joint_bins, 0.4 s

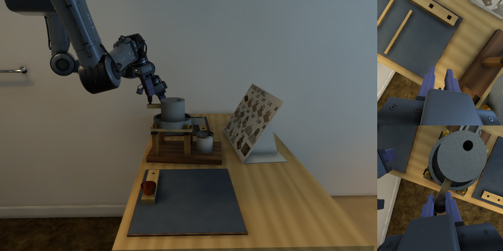R joints 14 6 -64 105 12 -97 43, 349 75 285, 27 4 -96, 17 -99 1, 22. L joints -9 2 -3 98 1 -64 2, 467 241 177, 42 1 -91, 0 -100 -1, 23. Torso joints 721. Base. Camera 80 -1079 528, 34 88 -32, 93 -36 -1

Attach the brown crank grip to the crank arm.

127 129 128 124 128 133 128 0 128 128 128 128 128 128 128 62 128 128 128 128
